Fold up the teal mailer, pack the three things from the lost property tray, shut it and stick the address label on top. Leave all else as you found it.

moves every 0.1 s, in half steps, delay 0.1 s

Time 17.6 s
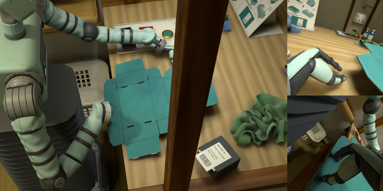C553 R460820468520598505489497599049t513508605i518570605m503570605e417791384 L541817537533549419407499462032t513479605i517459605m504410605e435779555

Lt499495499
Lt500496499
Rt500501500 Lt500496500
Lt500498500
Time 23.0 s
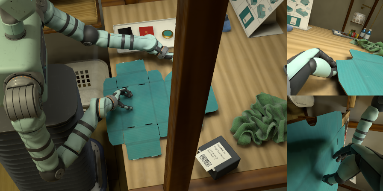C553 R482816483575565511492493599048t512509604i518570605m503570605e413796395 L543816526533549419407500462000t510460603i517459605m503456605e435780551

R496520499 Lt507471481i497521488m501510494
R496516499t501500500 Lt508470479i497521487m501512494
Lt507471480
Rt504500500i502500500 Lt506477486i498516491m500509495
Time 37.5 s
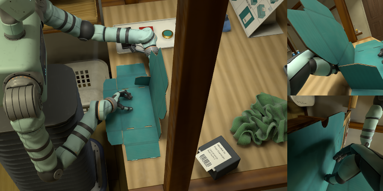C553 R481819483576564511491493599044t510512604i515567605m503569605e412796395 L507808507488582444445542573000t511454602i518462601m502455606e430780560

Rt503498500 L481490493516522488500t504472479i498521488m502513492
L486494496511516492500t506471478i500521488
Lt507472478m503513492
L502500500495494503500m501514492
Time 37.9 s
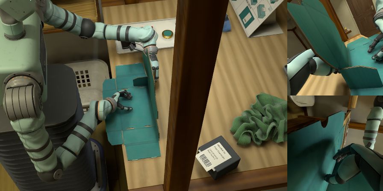C553 R481819483576564512491493599044t510512604i515568605m503570605e412796395 L505807507488587452456538581000t511450600i517465602m503455605e432779561

L512502504488484510500t506475480
L523506512484480512500i498520486
L528510518484478512500m500514492
L520508515491482509500t504479484i498517488m500512493
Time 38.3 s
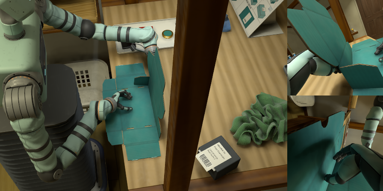C553 R481819483576564512491493599044t510512604i515568605m503570605e412796395 L508808508488581443445542572000t512450599i517465602m504455605e432779560

Lt503485491i499512491m499510495
Lt501491497i500507494m499507497
L500498500500500500500t500498501i501502497m499504499
Lt501507503i503496500m502500500
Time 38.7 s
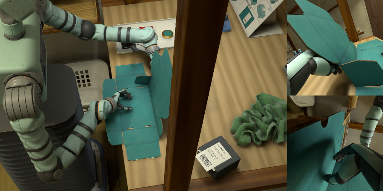C553 R481819483576564512491493599044t510512604i515568605m503570605e412796395 L510809509489579440439542568000t510451600i517466600m501456605e431779559

Lt500512504i503494501m501499501
Lt498512504i501494501
R507498497497502508500 L498498524503502496500t498510503
R510478498495504517500 L496500566509506491500i501498501m500500499
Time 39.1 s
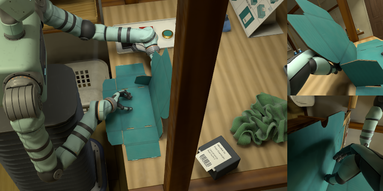C553 R481818483574566511492493599045t510512604i516569605m503570605e413796395 L510809511489580441440542568000t512454602i520461601m502455606e432779560

R514468498496504526500 L486502591517508484500t498508502i501499500
R516474498497502532500t501498500i501501500e548494517 L470500588521510481500t497507502
R518486499496502536500 L449498567524512477500
R519490497495502536500i500501500 L430494536524512475500t497507503
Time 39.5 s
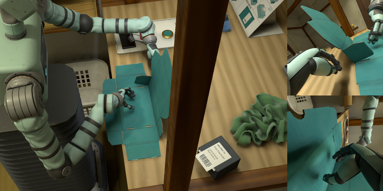C553 R485815483558581508495494600047t513510604i518569605m503570605e422795398 L505810530497589454451539578000t512453601i520461600m502455605e424778571

R521492495495502536500 L416492505522512475500e417528528
R523494495496502536500 L407492484522512475500
R523494495497502536500 L402492467520512473500i501499501
R523496495497502536500 L400492454518512472500
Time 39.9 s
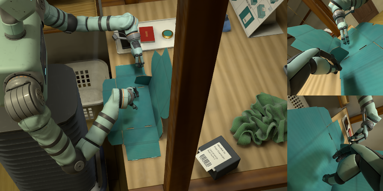C553 R488814482537593504497496600048t513509604i518570605m503570605e432793400 L488809530511594468463534587000t512453602i520461600m502455605e409783575

R523500495497502536500 L403494445516510476500t496508502i501499501e411526486
R521508495497502534500 L409496433514508478500t497508502e415528471
R517514497498502524500 L417498424511506479500e421528460
R507516497 L422498417507504481500
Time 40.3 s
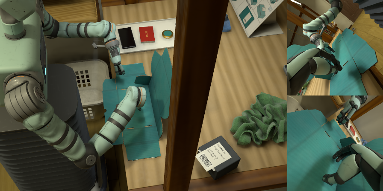C553 R493816481511599501500499600048t513509604i518570605m503570605e444787404 L467809516529594480476528593000t512454602i521461601m502455605e385790570

R498516498500500502500 L426498414505502483500t497507502m501501500
R496514499 L432500413503502482500
R498514500 L436506413502502484500e427516420
L441514412502502484500e424508413
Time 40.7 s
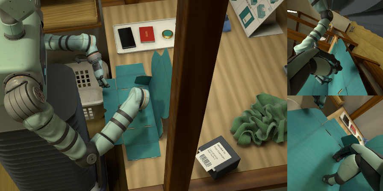C553 R493818481510600502500498600048t512508604i517569605m503570605e444787404 L454809499540590482480528594000t512454602i521461601m503456606e372794560

Rt501501501i501501500 L457536427502500486500
L481566455501500492500
Ri502501500 L497564479501502496500
Rt502501501 L501532496t496506502
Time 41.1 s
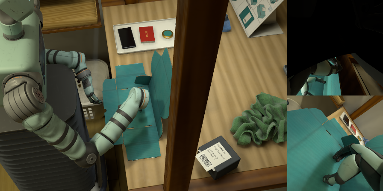C553 R493818481510600501500499600048t512509604i517569605m503570605e445787404 L446820486547586483483528595000t512454602i521461601m503456606e359794546

hold
L502498500
Ri501502500
Rt502502500
hold
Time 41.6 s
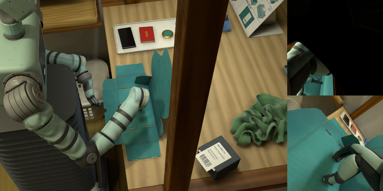C553 R493818481510600501500499600048t512508605i518569605m503570605e445787404 L446822485548586483483528595000t512454602i521461601m503456606e359794546

Ri501502501 L504498501
Li501499501
Lt495506502
Rt503502500 Lt496506502i501499500
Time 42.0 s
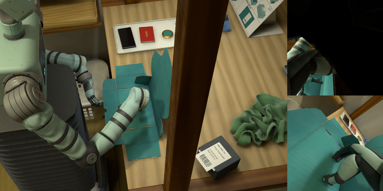C553 R493818481510600501500499600048t512509604i518570606m503570605e445787404 L447822485548586483483528595000t512454602i521461601m503456606e360794547

Lt496507502i501498500m500499500
Lt496508502
Lt496507502
Rt503502501i500502500
Lt496506501
Lt496506501
hold
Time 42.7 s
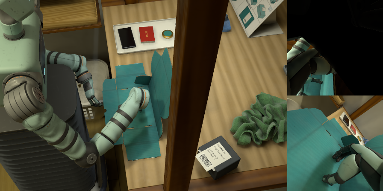C553 R493818481510600501500499600048t512509605i518570606m503570605e445787404 L447822485548586483483528595000t512455603i522460601m503455606e359794547

Lt496506502i500500501
L508500499i500500501
L520498501i499500500e517508495
L524486504t496506502e521508495
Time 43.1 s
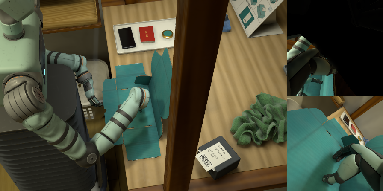C553 R493818481510600501500499600048t512509605i518570605m503570605e445787404 L448822485548586483483528595000t512455603i522460602m503455606e361795546

Rt504502500 L518462503i500499500m499499501e521506497
R498516498 L520448501500500500500e525508496
L530446503t497505501e537510496
Rt506501500 L542452504501498506500t497506501e557512497
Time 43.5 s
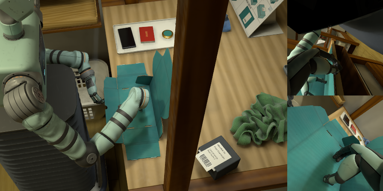C553 R493818481510599501500499600048t511509605i517571605m503570605e445787404 L450816486547586483484528595000t512457603i521460601m503458605e364796546

Rt507501500 L552464506502498514500e580514504
Ri502500500 L560476507503498521500e602510522
Rt508501500 L564484508504496527500t497504501i501500500e613502526
L568492508503494531500m499497501
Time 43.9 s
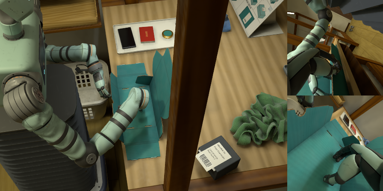C553 R493818481510599501500499600048t511509604i517571605m503570605e445787404 L461807487537591484480525595000t512457603i521460601m503457605e386798549

Ri502499500 L566496508503496531500
Rt508501500 L564500508502498529500
Rt508501501 L561506509498498528500
L549512510497498522500e555486496
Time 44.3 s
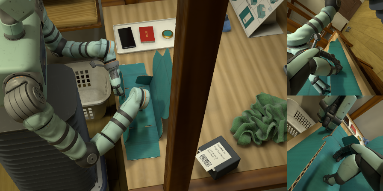C553 R493818481510599501500499600049t512509604i518571605m503570605e445787404 L474808488516598486473518595000t511457603i522460601m502457605e407795551

Rt508501501 L527518506i499500500
Ri501498501 L512516504
Rt509500501 Lm499496503
Lt498504502
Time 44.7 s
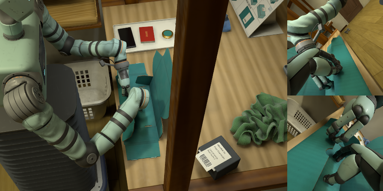C553 R493818481510599501500499600048t511510604i518571605m503570605e445787404 L478809489510598484471518594000t512457603i521460601m503459603e409794550

Ri501498500
Rt510500500i500498500
Lt498505501i501500500
Ri500498500
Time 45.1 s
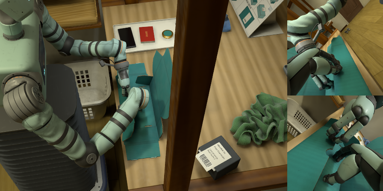C553 R493818481510599501500499600048t511509605i518570605m503570605e445787404 L478809489510598485471518594000t512457604i521460601m503459603e409794549

Rt511500500
Ri501497500 Lm498495504
hold
hold
hold
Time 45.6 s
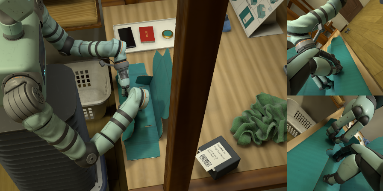C553 R493818481510599501499499600049t513509604i518570605m503570605e445787404 L478809489510598484471518594000t512458603i521460601m502459603e409794549

hold
Rt511500500
hold
Ri500496500
Rt511500500 Li499500500
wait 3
Rt510500501
hold
Ri500496500
hold
R500516498t509500500
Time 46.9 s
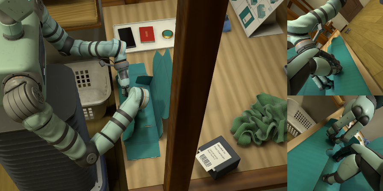C553 R493818481510599501499499600048t513509605i518569605m503570605e445787404 L478809489510598484471518594000t511458603i521460601m502459603e409794549

Li501500500
hold
hold
Ri500498500
hold
Rt508500500
hold
Ri500499500 Li499500500
Lm498494504
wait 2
Rt507500500
Ri500499500
Lt499505501
hold
L495504503502500498500
L475488502504500488500
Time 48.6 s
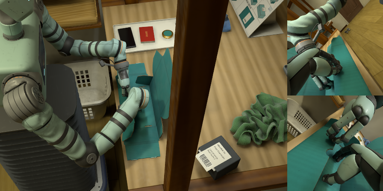C553 R493818481510599501499499600048t513509604i518569605m503570605e445787404 L478809489510598485471518594000t512458603i521460601m502459603e409794549

Ri500499500 L456482497503500480500m498495503
Rt506501500i499500500 L442486493502500474500i501500500
Ri499501500 L436496492500502472500e406516490
Rt505502500 L436508492498504473500m500499500e397510488
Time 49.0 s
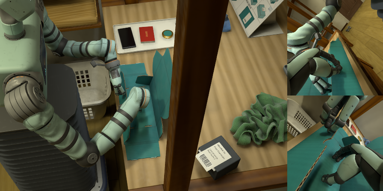C553 R493818482509600501499499600049t514508604i518568605m503570605e445787404 L470806488524596487474520595000t510460603i521460601m500455607e398797550

L451510492497502481500t501495498i499503498m501503498
Rt505501501i499501501 L476504496t504478488i497512495m502509495
Rt505501501 Lt506467476i496519490m503513492
Rt505501501 L502500500500502500500t506472479i498519489
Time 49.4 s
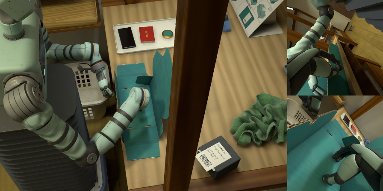C553 R493818481510600501499499600048t514508604i518569605m503570605e445787404 L460808487537592485478524594000t510457602i519461601m501456605e382798548

Ri499502500 Lt504482488i503513493m501510495
Rt504501500 Lt502486492i504505497m495507497
L495504521498500500500t501494498i504500501m494506498
L487516559493504495500t502501501i506496502m500503499
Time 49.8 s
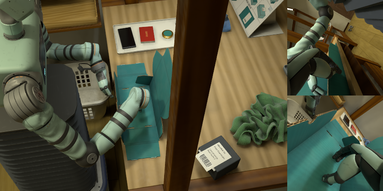C553 R493818481510600501499499600048t514509604i518569605m503570605e445787404 L460808487537592484479525595000t507456600i516467599m500453606e381797550

Rt504501501 L485524587489506492500t501505503i507494503m502501500e448474573
Ri500502500 L487526597489506492500e451470571
Rt503501501 L495526596489506492500i502497501e462466565
L503524596489506492500e475468557
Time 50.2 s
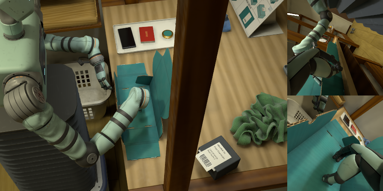C553 R493818481510600501499499600048t513508605i517569605m503570605e445787404 L457812503540589477484532593000t509458602i521461602m502453607e373793563

L521518572489506494500i499500500
Rt503502500 L546508531488506500500i498500501m500501499
L560498505485504508500m500502499
L563492496480504513500i498501501
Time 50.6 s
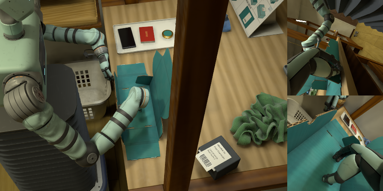C553 R493818481510600500500500600048t513508605i517569605m503570605e445787404 L463816518541584465489542590000t509460603i521460603m502453607e378789572

Ri500503500 L558488489477504519500
L550488479480502525500
Rt502502500 L541490470486502528500
L532492460491500531500
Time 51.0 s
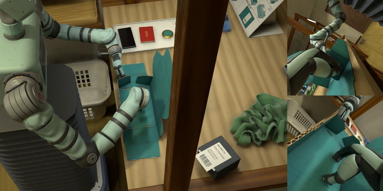C553 R493818481510600501500499600048t513508605i517569605m503570605e445787404 L475814514527583451484554583000t509461604i519461604m502454606e394789572

L521494453497500534500i499501500
L512498449501500535500
Ri501503501 L498500447504500529500
L482502445505500521500t500501500
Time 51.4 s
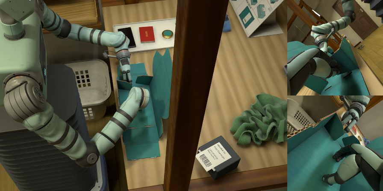C553 R493818481510600501500499600048t513508604i517570605m503570605e445787404 L478814505507586449472551582000t509461604i519461604m502454606e403787572

L480504457502500512500
Rt501503501 L489502480
Lt500499500
Ri500503500
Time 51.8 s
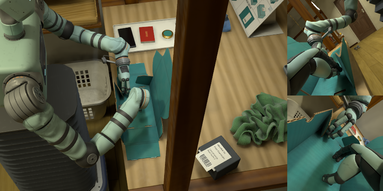C553 R493818481509600501500499600048t514509605i518570606m503570605e445787404 L475815497498587451467546582000t508462604i518462604m502454606e406788570

Rt500502500 Lm501502499
Lt501500500m501501499
Rt500502500
hold
Lm500502500
Lm500502499
L508496513501500496500t500499500
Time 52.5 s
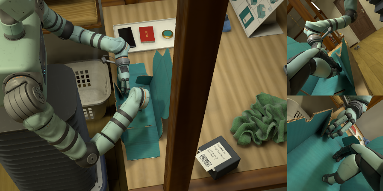C553 R493818481509600501500499600048t513509605i518570606m503570605e445787404 L475815497498587451467546582000t508462604i518461604m502454606e406788570

Rt500502500 L521492538500500490500e497496506
L520492554497500481500i500500499m501502499
Rt499502500 L505496557494498473500
R500508498500502500500 L489500557497498467500
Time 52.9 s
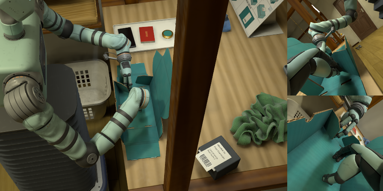C553 R493818481509600501500499600048t513509604i518570606m503570605e445787404 L478814504505586450471549582000t508461604i518461604m502454606e404787571

R501494496500504500500 L475502557503500466500i500501500
R497488477501504494500e482506483 L479496557511504481500
R488488446502502486500t500499500i500500499e462510456 L498482554517506505500
R487496441502502486500i500498499e461510453 L514470553523508520500
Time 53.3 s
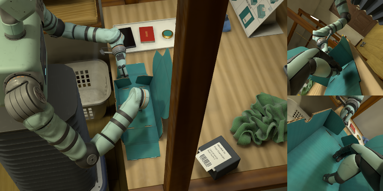C553 R493817479510599501502499600048t513511605i518572606m503570605e443788402 L475814517523584451482553583000t508461604i519461604m503454606e394787575

R491508468i500498500 L521464558527508522500
R497514491 L524460568528508518500
R500516500t500499500 L525456577530508513500
R500516500i500499500 L519464562525506508500
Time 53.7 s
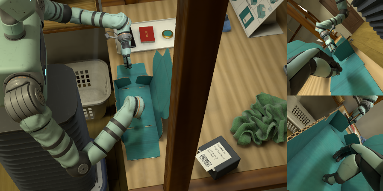C553 R492818472517599502503497600048t513509604i518571605m503570605e437789396 L479807531508594468481533592000t508461604i519461604m503454606e405775587

L510480530
hold
hold
hold
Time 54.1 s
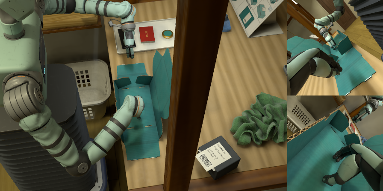C553 R491818472517599501503498600049t512508604i517570605m503570605e438789396 L481802540504597478483522596000t508461604i519461604m503454606e409767592

Rt501502500
hold
Rt502502501 L499500496
hold
L501498496
Rt502502501
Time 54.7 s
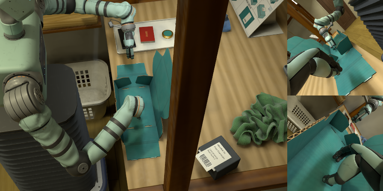C553 R491818472517599501503498600049t512508604i518570605m503570605e438789397 L481803539504597478483522596000t508461604i519461604m503454606e409768591

hold
hold
R501516496502498500500t502503500
hold
hold
